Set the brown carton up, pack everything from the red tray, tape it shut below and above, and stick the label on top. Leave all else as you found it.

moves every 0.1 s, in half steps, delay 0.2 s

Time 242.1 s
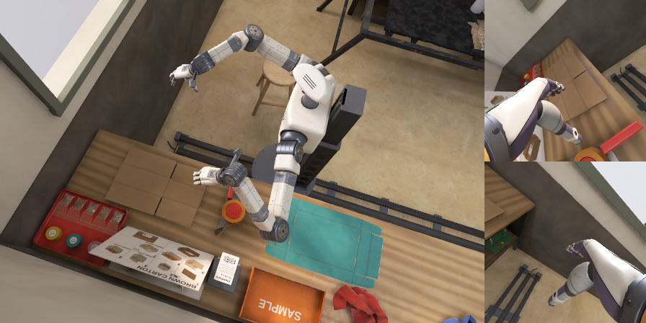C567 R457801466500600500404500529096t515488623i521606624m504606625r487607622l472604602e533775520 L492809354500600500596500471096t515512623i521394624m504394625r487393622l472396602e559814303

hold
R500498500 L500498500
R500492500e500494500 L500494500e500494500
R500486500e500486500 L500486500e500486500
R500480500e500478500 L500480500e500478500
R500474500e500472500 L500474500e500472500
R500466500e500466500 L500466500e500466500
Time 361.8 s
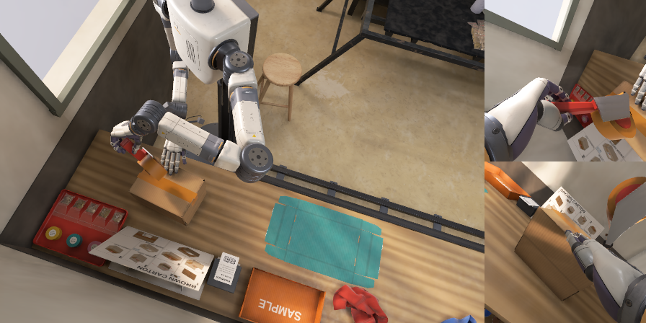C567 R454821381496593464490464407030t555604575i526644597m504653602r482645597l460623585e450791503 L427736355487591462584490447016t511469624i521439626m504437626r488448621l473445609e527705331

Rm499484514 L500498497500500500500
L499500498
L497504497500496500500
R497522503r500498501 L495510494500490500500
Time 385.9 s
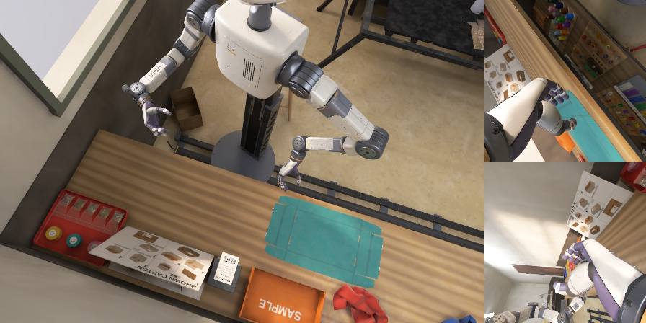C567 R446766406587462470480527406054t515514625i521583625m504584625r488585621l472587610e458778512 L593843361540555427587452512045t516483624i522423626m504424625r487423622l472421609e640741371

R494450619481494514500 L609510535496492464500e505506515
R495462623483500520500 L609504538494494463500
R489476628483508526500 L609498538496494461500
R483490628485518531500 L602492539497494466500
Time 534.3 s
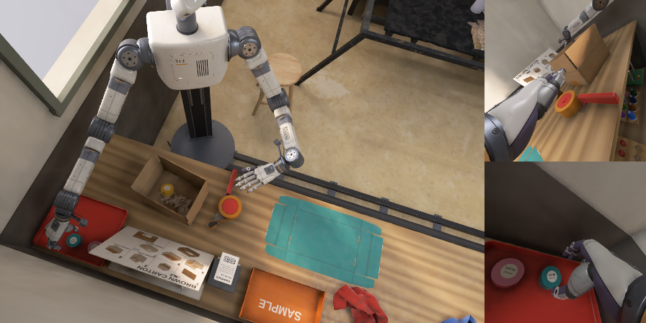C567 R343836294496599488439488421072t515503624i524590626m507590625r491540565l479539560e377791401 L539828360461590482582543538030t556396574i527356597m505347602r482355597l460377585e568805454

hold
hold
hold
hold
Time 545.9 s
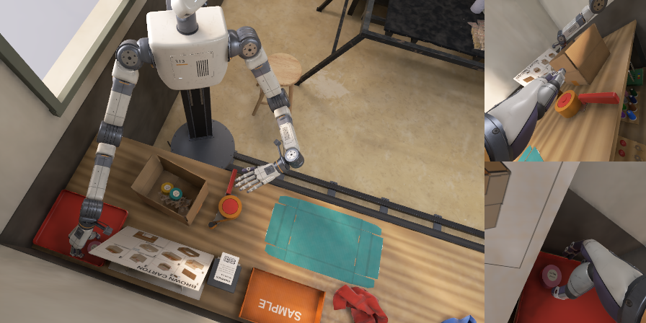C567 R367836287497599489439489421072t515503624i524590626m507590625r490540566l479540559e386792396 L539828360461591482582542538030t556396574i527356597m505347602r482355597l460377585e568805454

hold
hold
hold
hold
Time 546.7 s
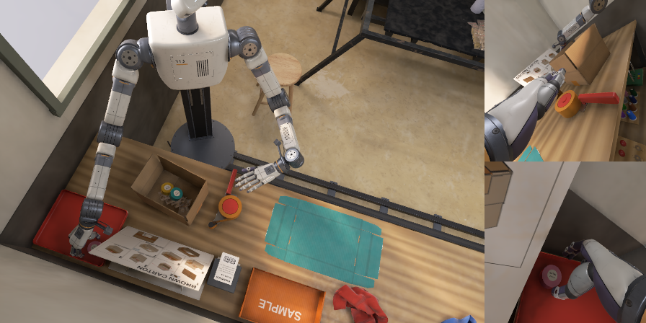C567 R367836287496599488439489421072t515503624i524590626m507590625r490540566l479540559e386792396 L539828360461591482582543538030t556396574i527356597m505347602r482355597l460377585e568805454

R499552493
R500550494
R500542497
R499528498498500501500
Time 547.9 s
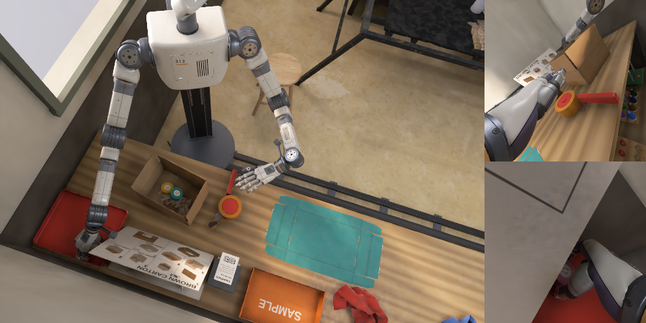C567 R367852286496599488439488421068t515505624i524588626m507587625r490540566l479540559e390790392 L539828360461591482582543538030t556396574i527356597m505347602r482355597l460377585e568805454

Rt500506500i500499500m500498500r500500499l500500499
Rt500512499i499497500m499496499r500500497l500500497
Rt501515498i499493499m499492498
Rt501515498i499492499m500491498r500500497
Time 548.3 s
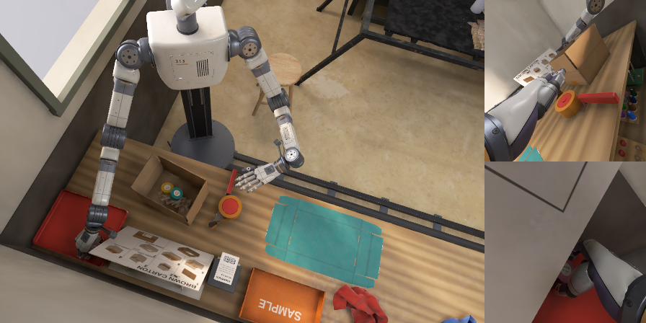C567 R367852286496599488439488421055t515512625i524582626m507582625r490540565l479540559e390790392 L539828360461591482582543538030t556396574i527356597m505347602r482355597l460377585e568805454

Rr500500497l501501498
Rl501501498
Rt500515498r500500497l501501498
Rr500500497l500500498
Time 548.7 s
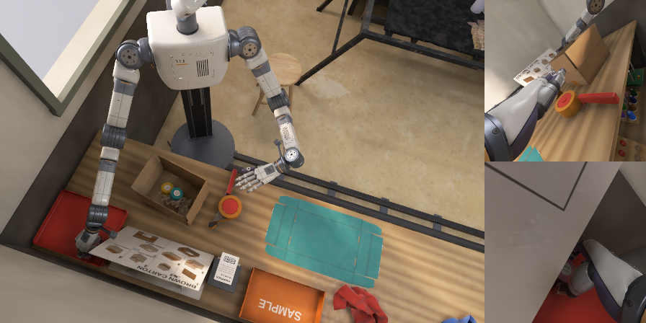C567 R367852286496599488439488421052t515514624i524580625m506580625r490540562l479540555e390790392 L539828360461591482582543538030t556396574i527356597m505347602r482355597l460377585e568805454

hold
Rr500501497l500500498
R500492500
R500480500
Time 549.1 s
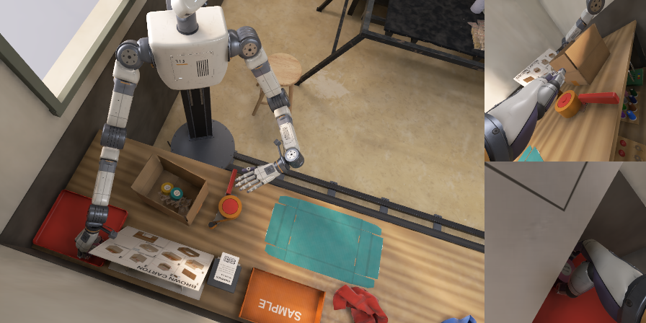C567 R367852286496599488439488421052t515514624i524580625m506581625r491540559l479540553e390790392 L539828360461591482582543538030t556396574i527356597m505347602r482355597l460377585e568805454

R500452503502502499500r499501499l500501499
R499422508503506497500
R510398521503510495500e474506519
R529390536503514492500r500502499
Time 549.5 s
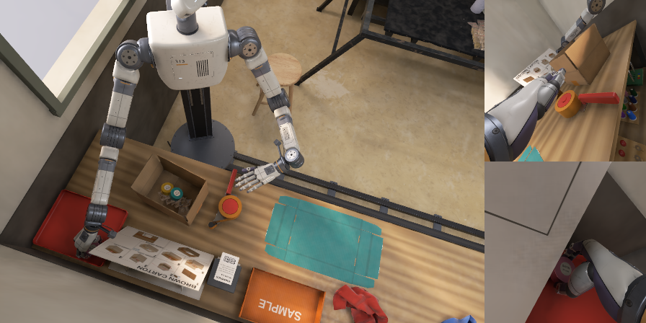C567 R367845286497599489438489422052t515514624i524580625m506581625r490541557l479541552e388791394 L539828360461591482582543538030t556396574i527356597m505347602r482355597l460377585e568805454

R553388544502512490500
R572396544499504496500
R592406542496494501500
R605418542493488504500
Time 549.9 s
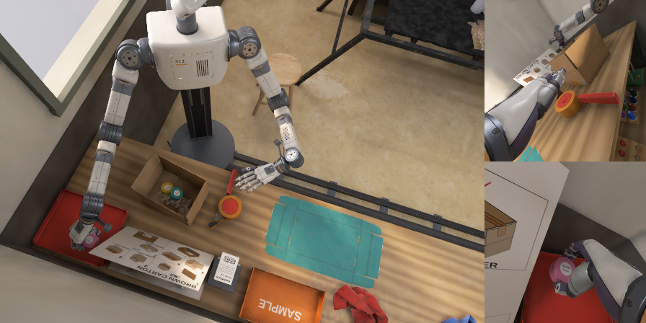C567 R375821294501599490432493427052t515514624i524580625m506581625r490543556l478542551e386794399 L539828360461591482582543538030t556396574i527356597m505347602r482355597l460377585e568805454

R613428542492482507500
R617440544492478507500e519514507
R623450547494474508500e521514509
R625460550492470509500e525514508
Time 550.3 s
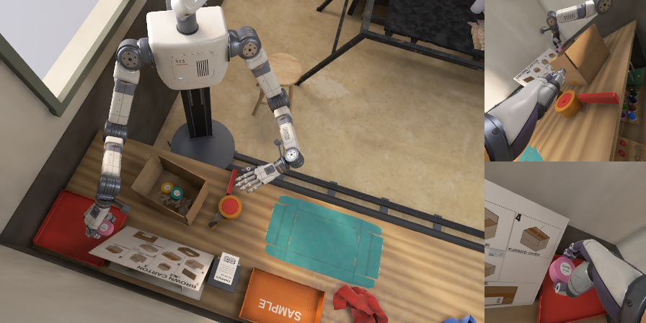C567 R397804303498599484440486421052t515514624i524580625m506581625r490543556l478542551e390798401 L539828360461591482582543538030t556396574i527356597m505347602r482355597l460377585e568805454

R626468555494468508500e528516508
R625474559495466507500e528514508
R623482566498462507500
R620490571501460507500
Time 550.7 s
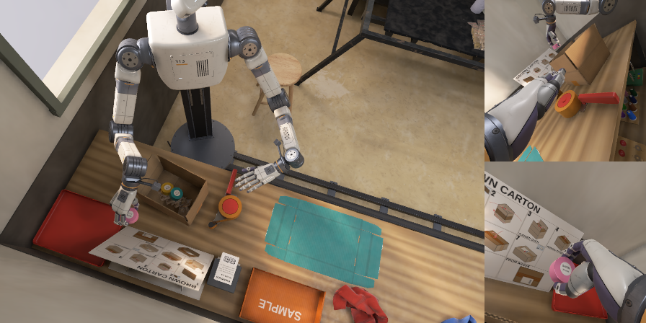C567 R423795315496597478459478411052t515514624i524580625m506581625r490543556l478542551e395802403 L539828360461591482582542538030t556396574i527356597m505347602r482355597l460377585e568805454

R615494578504460505500
R607498585507460502500
R592500576510462502500
R568502560510470502500e517504501
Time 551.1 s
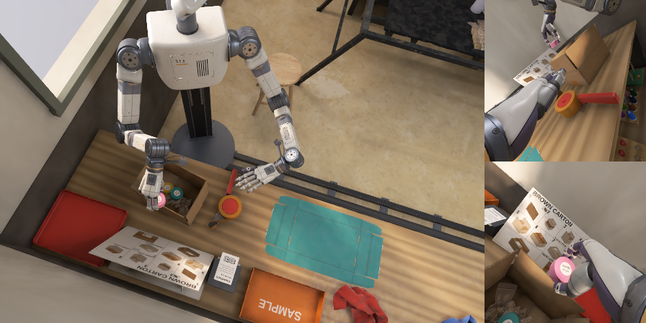C567 R448793331498597477487477403052t515514624i524580625m506581625r490543556l478542551e402805406 L539828360461591482582542538030t556396574i527356597m505347602r482355597l460377585e568805454

R541502538506482500500e508502501
R516502515
R503502503502498499500
hold
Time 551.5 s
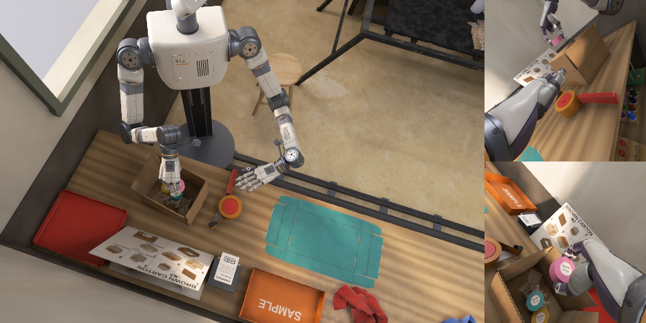C567 R460793343500598482505482402052t515514624i524580625m506581625r490543556l478542551e404806406 L539828360461591482582543538030t556396574i527356597m505347602r482355597l460377585e568805454

hold
R499514498503500500500
R497536497507500499500
R498564494513500497500
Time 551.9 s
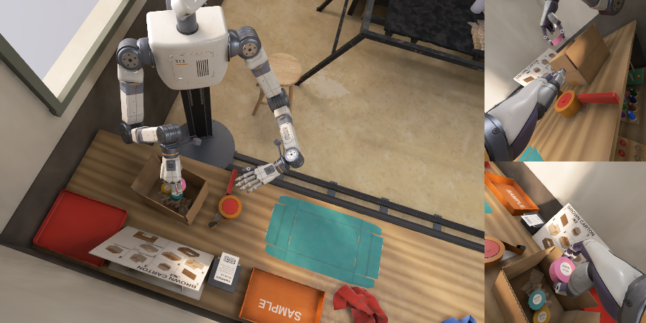C567 R460794343501598482506482402052t515514624i524580625m506581625r490543556l478542551e404806407 L539828360461591482582543538030t556396574i527356597m505347602r482355597l460377585e568805454

R497592490516500494500
R497610490519498494500
R495614491519498494500
R495608491517500496500
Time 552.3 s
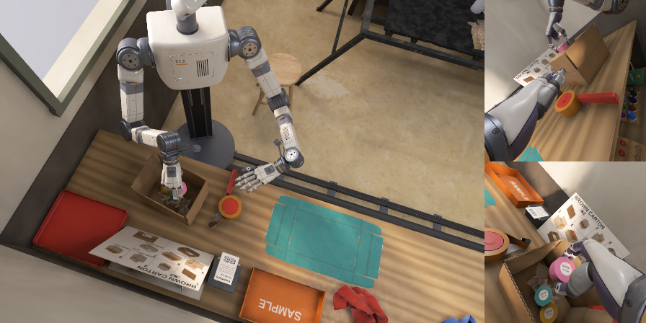C567 R460810342504600493506493400052t515514624i524580625m506581625r490543556l478542551e402809414 L539828360461591482582543538030t556396574i527356597m505347602r482355597l460377585e568805454

R496600493517500496500e490508519
R496584493515500495500
R495568494511500498500
R499546496507498499500
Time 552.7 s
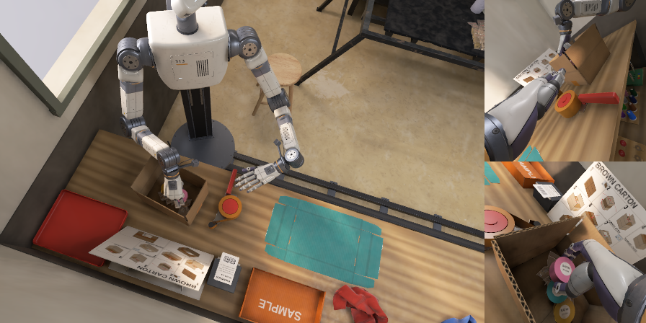C567 R459833341507600507506506400052t515514624i524580625m506581625r490543556l478542551e400811419 L539828360461591482582543538030t556396574i527356597m505347602r482355597l460377585e568805454

R500532497504500499500t501514498m500492499
R500520500t500507500i500497500m500496500
R498514501502500499500t500499500i500501500m500501500
Rt500498500i500503500m500503500
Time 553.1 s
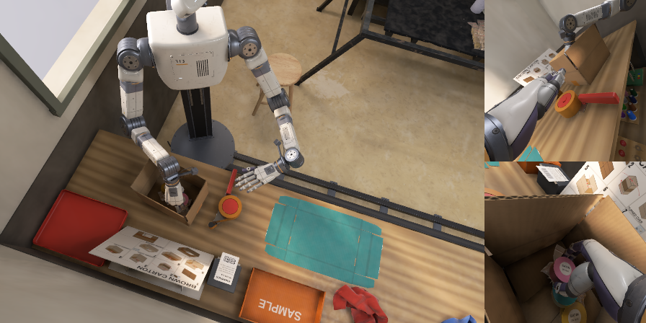C567 R459841340508599511507511401052t515513624i524580625m506580625r490543556l478542551e401812419 L539827360461590482582543538030t556396574i527356597m505347602r482355597l460377585e568805454

R496510501503500500500t500496500i500505500m500505500
R497510503t500495500i500505500m500505500r500498502l500499501
Rm500503500r500499504l501497503
Rt500498500r500498507l500498505
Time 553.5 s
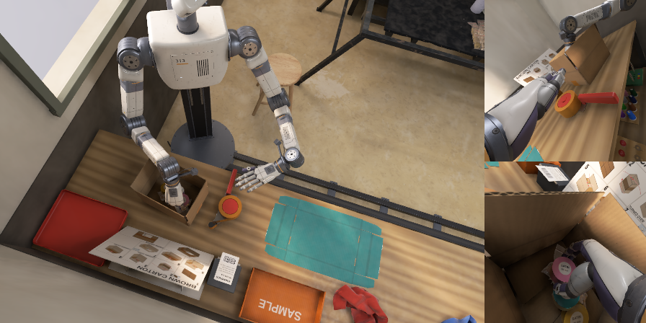C567 R459842340508599511507511401059t515510624i524584625m506584625r490543556l478542551e400812420 L539828360461590482582543538030t556396574i527356597m505347602r482355597l460377585e568805454

Rr500499506l500499503
R498508501r500500504l500500502
Rr500500502l501500502
Rr500500502
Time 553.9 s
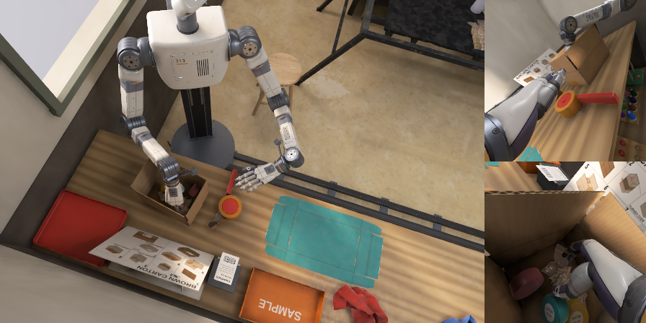C567 R459842340508599511507511401064t515507624i524586625m506586625r490541563l478539555e400812420 L539828361461590482582543538030t556396574i527356597m505347602r482355597l460377585e568805454

hold
Rr500500502l500500502
Rr500499501
Rl500500502
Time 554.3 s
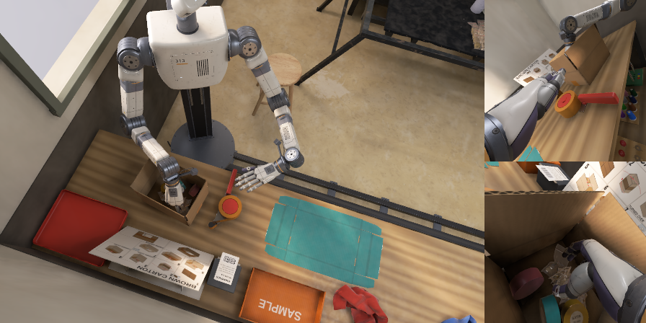C567 R459842340508599511507511401064t515507624i524586625m506586625r490541565l479539557e400812420 L539828361461590482582543538030t556396574i527356597m505347602r482355597l460377585e568805454

hold
hold
R500492503498500501500
R501472504497500503500
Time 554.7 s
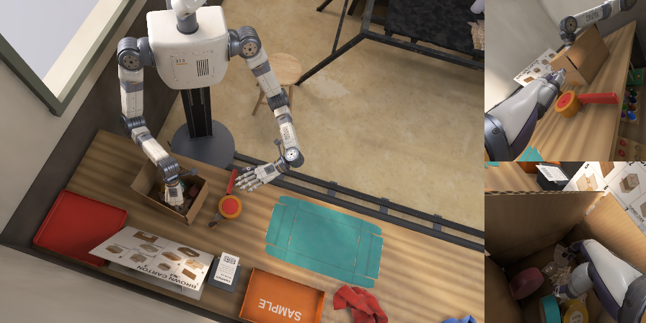C567 R459842340508599511507511401064t515507624i524586625m506586625r490540566l479539559e400812420 L539828361461590482582543538030t556396574i527356597m505347602r482355597l460377585e568805454

R502438506490500503500
R504408507483500504500
R505386512478502505500
R505374512477502507500
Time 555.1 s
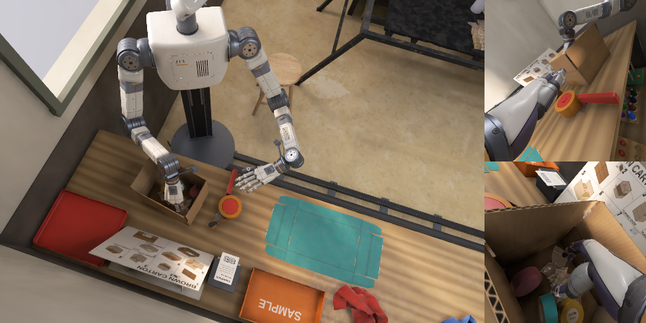C567 R459833340507600506507505400064t515507624i524586625m506586625r490540566l479539559e400811419 L539828360461591482582542538030t556396574i527356597m505347602r482355597l460377585e569805454

R506372510477500507500
R505376509478500505500e514476451
R504404507485502505500e512478455
R502438506491500502500
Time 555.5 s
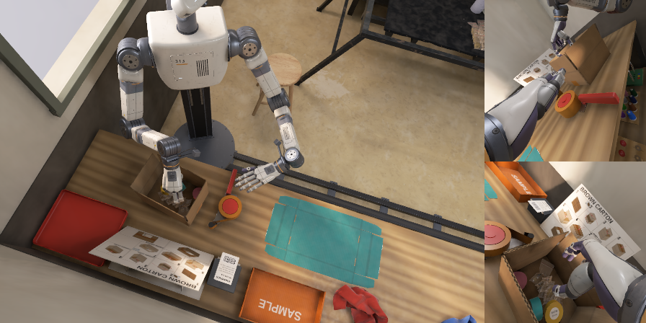C567 R460805342502599488506488401064t515507624i524586625m506586625r490540566l479539559e403808411 L539828360461591482582543538030t556396574i527356597m505347602r482355597l460377585e569805454

R501468502
R500490500500500500500
hold
hold
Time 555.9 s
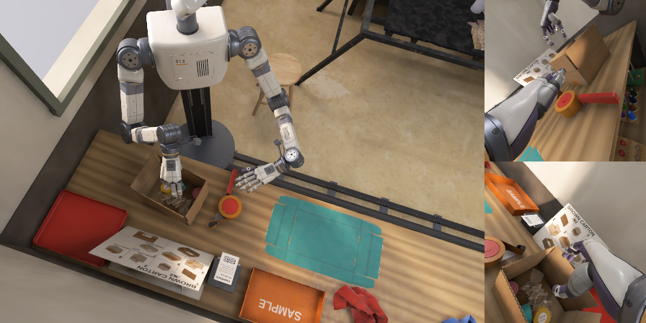C567 R460793343501598482506482402064t515507624i524586625m506586625r490540566l479539559e405806406 L539828360461591482582543538030t556396574i527356597m505347602r482355597l460377585e568805454

hold
hold
hold
Rt504502500i500503500
Rt528517500i500512499m500509501r500501503l500500501
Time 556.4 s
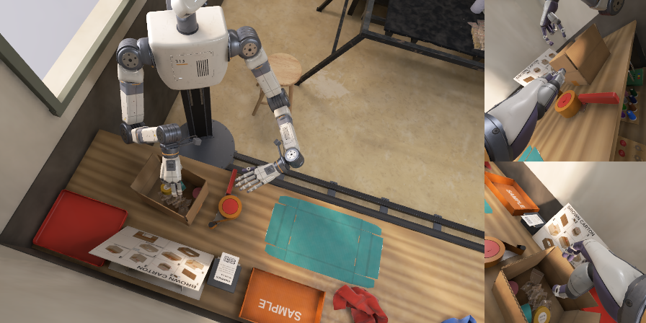C567 R460793343501598482506482402064t515507624i524586625m506586625r490540566l479539559e405806406 L539828360461591482582543538030t556396574i527356597m505347602r482355597l460377585e568805454

Rt551541488i502535489m499527500r498506530l500498511
Rt552563470i502544481m499550490r494545554l494518538
Rt525574455i502541475m498555479r494589539l484558540
Rt494562458i501524482m498540478r497595506l479578518
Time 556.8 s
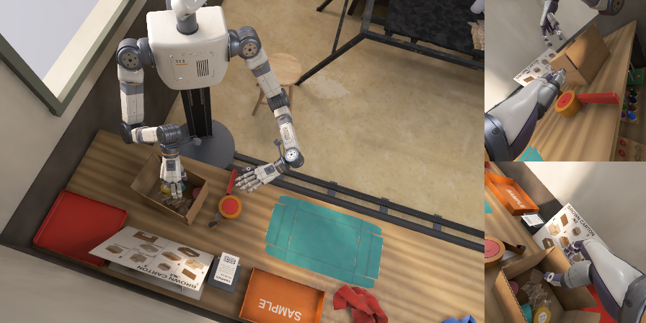C567 R460794343501598482506482402059t563541616i525617617m506613625r489545596l479538574e405806406 L539828360461591482582543538030t556396574i527356597m505347602r482355597l460377585e568805454

Rt483537475i501511490r494561483l482566491
Rt485517489i501505495l494530485
Rt493505497m500501498r498509492l502509492
Rt496501500r499506494l502506495
